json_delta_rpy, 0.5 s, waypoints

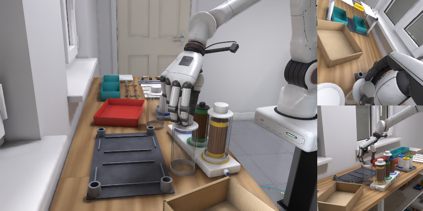R 646 102 189, -1 -1 -100, 78 62 -1, 43, tips 22 33 177, 33 97 178, 8 98 178, -15 61 80, -31 59 73. Base. Camera 1004 760 484, -35 -87 -33, -93 37 3

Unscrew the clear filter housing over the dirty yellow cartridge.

{"arm": {"position": {"x": -4.3, "y": -0.8, "z": 85.0}, "rotation": {"roll": -0.4, "pitch": 0.0, "yaw": -30.8}, "grip": 0.46, "thumb": {"thumb_x": -0.2, "thumb_y": -8.1, "thumb_z": 0.0}, "index": {"index_x": 0.0, "index_y": 11.0, "index_z": 0.0}, "middle": {"middle_x": 0.0, "middle_y": 11.0, "middle_z": 0.0}, "ring": {"ring_x": 1.0, "ring_y": -4.6, "ring_z": 13.1}, "little": {"little_x": 1.1, "little_y": -3.5, "little_z": 11.0}}, "base": {"forward": 0.0, "left": -0.1, "turn_left": 0.0}}
